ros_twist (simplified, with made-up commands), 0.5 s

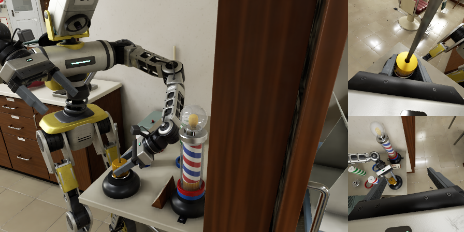R 461 -209 1168, 58 40 -71, 57 -82 0, 110. L 436 -54 882, -46 -68 -57, -83 56 -1, 48. Base. Camera 1098 -396 1399, -68 60 -42, 66 75 0

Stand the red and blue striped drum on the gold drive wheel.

right_twist: {linear: {x: -0.012, y: 0.019, z: -0.014}, angular: {x: -0.01, y: 0.02, z: 0.00}}
right_gripper: {position: 0.110}
left_twist: {linear: {x: 0.013, y: 0.020, z: 0.012}, angular: {x: 0.00, y: -0.01, z: 0.00}}
left_gripper: {position: 0.059}
cmd_vel: {linear: {x: 0.000, y: 0.000}, angular: {z: 0.000}}
